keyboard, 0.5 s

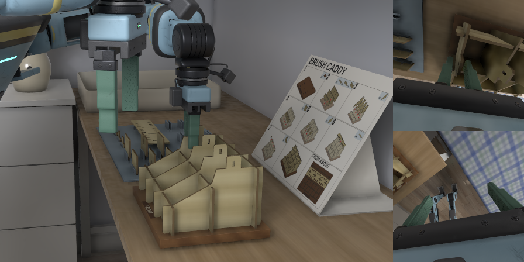R -93 158 733, 0 100 1, -10 1 -99, 110. L -5 322 1208, 0 100 0, 26 0 -96, 22. Base. Camera 1200, 0 24 97, 100 -2 0

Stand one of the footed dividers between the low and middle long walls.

L> a19 r54 w27 e16 x4
